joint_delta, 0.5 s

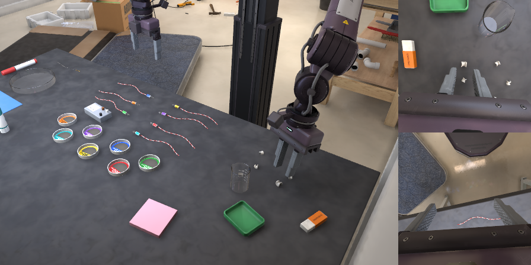R joints -13 5 -20 108 5 -94 16, 364 -122 96, 0 0 -100, 0 100 0, 110. L joints 30 55 -40 49 -56 -13 48, 487 536 53, 20 -2 -98, -26 -97 -3, 31. Torso joints 894. Camera 1056 816 627, -56 -55 -61, -70 72 -1

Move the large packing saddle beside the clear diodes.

L525460482425524507458490
